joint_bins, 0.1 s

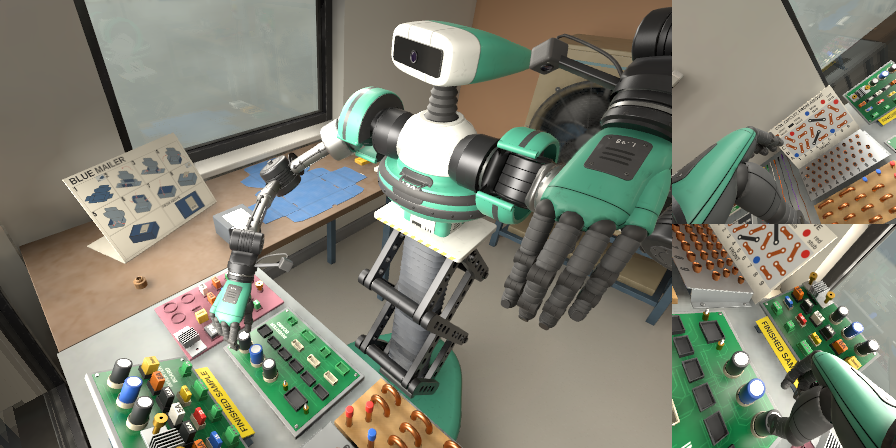R joints 48 40 -56 96 46 -58 19, 544 -107 75, 1 1 -100, 87 49 1, 22, tips 15 21 124, 15 73 125, 7 43 73, -10 41 65, -22 40 58. L joints 116 70 -61 92 85 -105 21, 439 388 539, 0 0 -100, -100 0 0, 96, tips 15 12 123, 21 -106 124, 4 -106 125, -13 -107 122, -28 -104 102. Torso joints 307. Base. Camera 775 449 783, -56 -60 -57, -73 69 0

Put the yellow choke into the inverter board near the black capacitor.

130 132 130 121 150 132 98 58 128 128 128 128 128 128 128 128 128 128 128 128 128 128 128 128 128 128 128 128 128 128 255 128 128 128 128 128 128 128 128 128 128 128 128 128 128 128 128 128 128 128
